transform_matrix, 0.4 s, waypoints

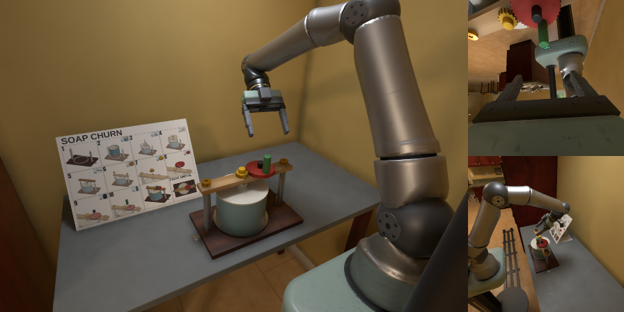R 425 46 1127, -74 20 -64, -26 -97 0, 92. Camera -114 441 1401, 78 -41 -47, -46 -89 1
matrix: 0.621 -0.258 -0.740 0.425 -0.165 -0.966 0.199 0.046 -0.766 -0.002 -0.642 1.127; gripper: 0.092

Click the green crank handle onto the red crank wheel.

matrix: 0.620 -0.259 -0.741 0.425 -0.166 -0.966 0.198 0.046 -0.767 0.000 -0.642 1.142
